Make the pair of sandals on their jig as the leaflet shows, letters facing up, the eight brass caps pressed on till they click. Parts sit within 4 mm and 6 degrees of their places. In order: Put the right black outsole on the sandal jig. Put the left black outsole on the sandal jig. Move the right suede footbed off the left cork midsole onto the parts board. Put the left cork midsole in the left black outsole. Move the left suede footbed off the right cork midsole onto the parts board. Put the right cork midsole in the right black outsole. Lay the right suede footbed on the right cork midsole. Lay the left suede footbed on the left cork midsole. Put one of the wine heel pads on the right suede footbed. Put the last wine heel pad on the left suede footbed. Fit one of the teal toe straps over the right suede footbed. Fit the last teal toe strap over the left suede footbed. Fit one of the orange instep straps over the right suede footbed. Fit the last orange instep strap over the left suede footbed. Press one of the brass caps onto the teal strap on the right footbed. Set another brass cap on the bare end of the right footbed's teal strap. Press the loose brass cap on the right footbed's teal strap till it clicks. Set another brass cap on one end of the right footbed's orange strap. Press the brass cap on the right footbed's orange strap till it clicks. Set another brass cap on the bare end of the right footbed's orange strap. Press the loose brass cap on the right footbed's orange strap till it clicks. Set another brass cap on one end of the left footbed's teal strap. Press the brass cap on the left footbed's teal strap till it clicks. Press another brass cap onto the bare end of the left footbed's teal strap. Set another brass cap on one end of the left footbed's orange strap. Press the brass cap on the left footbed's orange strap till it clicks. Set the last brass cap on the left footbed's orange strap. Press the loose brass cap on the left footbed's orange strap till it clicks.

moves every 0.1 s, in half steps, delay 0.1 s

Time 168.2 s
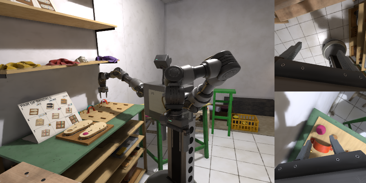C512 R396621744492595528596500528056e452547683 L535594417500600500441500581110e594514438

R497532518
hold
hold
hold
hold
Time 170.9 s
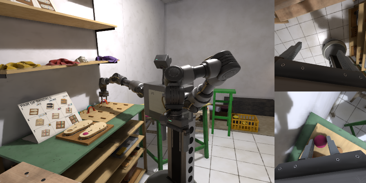C512 R395634749491595530596500528038e449558684 L535594416500600500441500581110e594514438

hold
hold
R500500500
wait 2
R500470500
R499440494
R495414471500498500500
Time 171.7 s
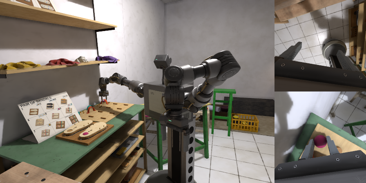C512 R395627748491595530596500528038e449555684 L535594417500600500441500581110e593514438

R492416442500496500500
R485440408498492500500
R482472383496490497500
R478494370496490497500
R476498366496490497500
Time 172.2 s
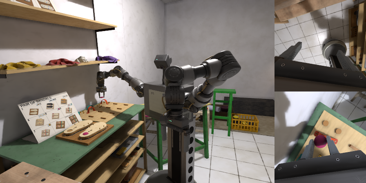C512 R391617723490595528594500535038e454537681 L535594416500600500441500581110e593514438

R477498364496490497500
R477498364496490497500
R477498364496488499500
R474500366496488499500
R476500366496488497500
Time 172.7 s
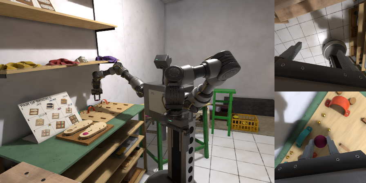C512 R385616690489596525590499543038e453531675 L535594416500600500441500581110e593514438

R476498366496490497500
R477498364496490499500e467478444
R476498366496490499500
R477498364496488499500
R476498366496490497500
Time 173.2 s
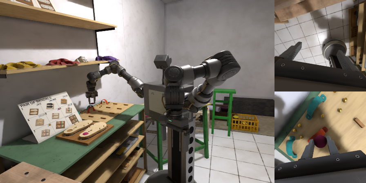C512 R380615661488597523586499551038e445526661 L535594416500600500441500581110e594514438

R475498364496490499500
R476500366496490499500
R476498366494488499500
R476498368496488497500
R476504366496488499500e463514421
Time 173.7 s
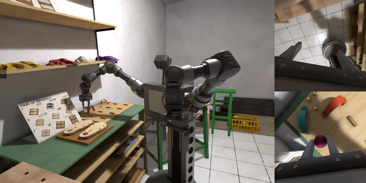C512 R375615628487597519581499558038e436523640 L535594416500600500441500581110e593514438

R476512366496490499500e458530428
R479520375496490499500e462534428
R479524387496490499500e468532426
R484522406496492499500e474532437
R488516429498494500500e482526452
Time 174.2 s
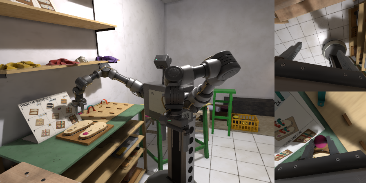C512 R370619598487598516576500565038e427531621 L535594416500600500441500581110e594514438

R492508462
R496504485
R500500500
hold
hold
